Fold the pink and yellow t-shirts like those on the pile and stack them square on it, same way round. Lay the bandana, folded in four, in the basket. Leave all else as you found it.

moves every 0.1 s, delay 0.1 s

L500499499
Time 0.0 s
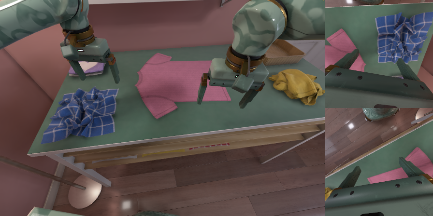C551 R545575315500600499401500513110e607509279 L451573340500600499401500514110e394533298 E508551

R500500499 E509490
R500499499 E532465
L500500500 E561432
E585406
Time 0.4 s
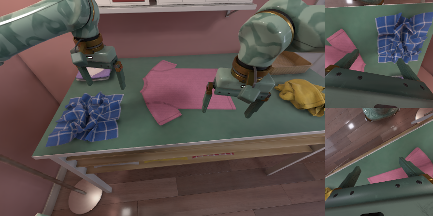C544 R554577308500600499403500524110e612511266 L463575344500600499403500524110e402536307 E514544

E591399
E579413
E551444
hold
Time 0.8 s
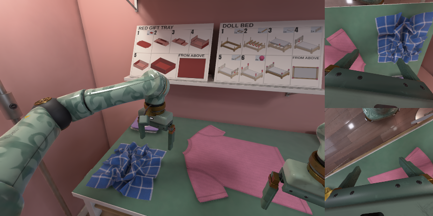C521 R578586282500600499417500556110e617520222 L506584347500600499418500557110e436544335 E534521

hold
hold
hold
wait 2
B500499501
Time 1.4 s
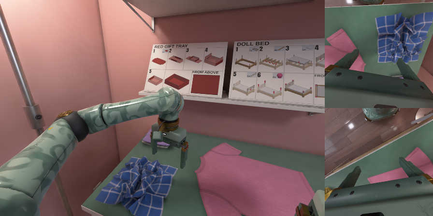C520 R579586280500600499418500558110e617521220 L508585347500600499419500558110e438545336 E536520

B502493505
B506482512
B510470521
B514458529
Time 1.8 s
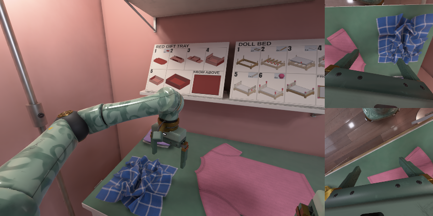C520 R579586280500600499418500558110e618521220 L508585347500600499419500558110e438545336 E536520

B518450535
B520445540
B520442542
B520442541
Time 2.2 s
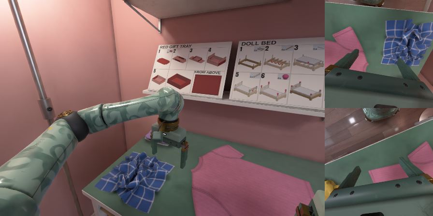C520 R579586280500600499418500558110e614521219 L508585347500600499419500558110e437545338 E536520

B519446538
B516453533
B513462526
B509473518
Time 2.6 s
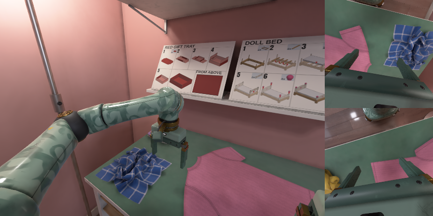C520 R579586281499600499418500558110e617521220 L508585347500600499419500558110e437545336 E535520

B504486509
hold
hold
hold
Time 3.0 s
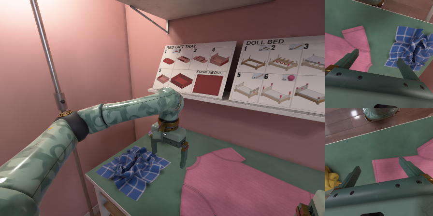C520 R579586280500600499418500558110e618521220 L508585347500600499419500558110e438545336 E536520

hold
hold
hold
hold
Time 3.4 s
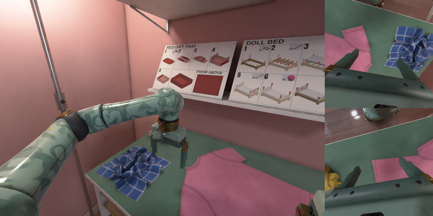C520 R579586280500600499418500558110e617521220 L508585347500600499419500558110e438545336 E536520

E488510
E461534
E427564
E400589
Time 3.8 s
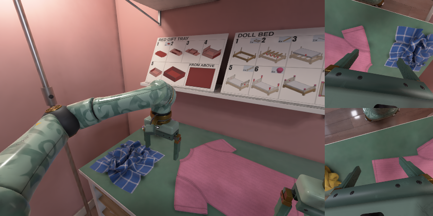C527 R572583290500600499412500547110e617518235 L492582347500600499412500547110e424542327 E528527

E390598
E400589
E428564
hold
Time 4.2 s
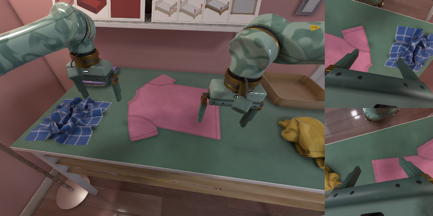C548 R539575317500600499400500506110e603510286 L443574336500600499400500506110e390534289 E503549

hold
hold
hold
hold
hold
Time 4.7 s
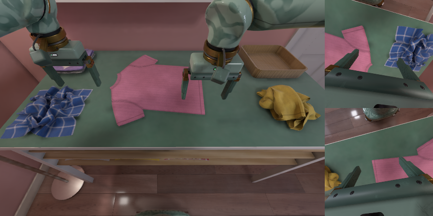C551 R534574320500600499400500500110e600509292 L437573333500600499400500500110e386533283 E500552

R500500500500501500497 L501500499500501500497
R501502501500504500500 L504502498500504500500
R502504503500507500492 L508504498500507500494
R503506506500512500500 L513507497500512500500
R504508508500516500494 L517509496500516500495
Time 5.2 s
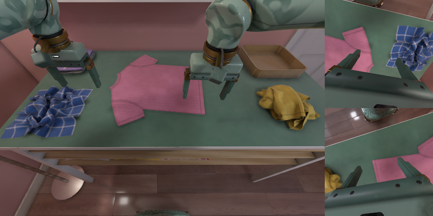C551 R534576321500600499401500510102e600510293 L440575332500600499401500511102e388535284 E500552

R504509508500518500500 L518510495500518500500
R504509508501518500495 L518510495500518500494
R504509508501518500500 L518509496500517500500
R504509508500518500494 L518509496501518500494
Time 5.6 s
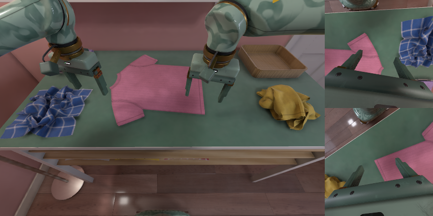C551 R536580325500600499406500533091e600513294 L447579330500600499406500534091e391538287 E500552

R504509508500517500500 L517509495501518500500
R504508507500517500494 L517509495500517500495
R504508507501518500500 L516509496500517500500
R504508506501518500495 L516509496500518500494e510514506
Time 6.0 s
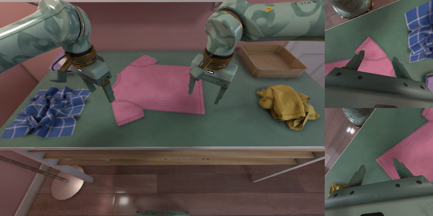C551 R538584328500600499418501557079e601516295 L454583329500600500418500557080e395542290 E500552

R503508506500517500500 L515509496500518500500e511515506
R503508507500517500494 L514508496500517500495
R503508506500517500500 L513508496500517500500
R503507505501518500495 L513508496500518500494
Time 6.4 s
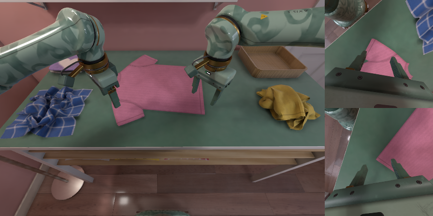C551 R539588331500600499436501577068e600519296 L461587327500600500436500577069e400548293 E500552

R503507505501518500500 L512508497500517500500
R502507505500517500494 L511508497500517500495
R502507505500517500500 L510507498500517500500
R502506504501518500495 L510507498500518500494
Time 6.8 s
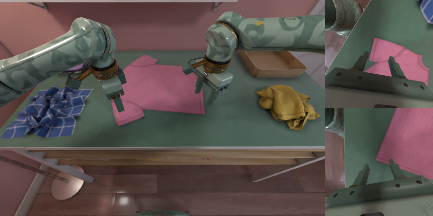C551 R540591334500600499458501591057e600522296 L466591326500600499459500591058e403552294 E500552

R502506503501518500500 L508507498501518500500e508514501
R501506503500517500494 L507507497501517500494e507515500
R501506502500517500500 L506507498500517500500
R501506501500518500494 L505506499500518500495
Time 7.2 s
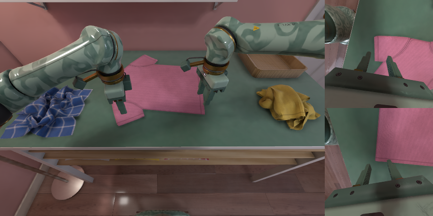C551 R541594335500600499484501599046e600525297 L469594325500600500484500599046e406557295 E500552

R501506501500518501500 L503506498500518500500
R501507501501516500500 L501508499500516500500
R500518500501511500500 L501518499500510500500
R499528499 L500528499500505500500e505527490
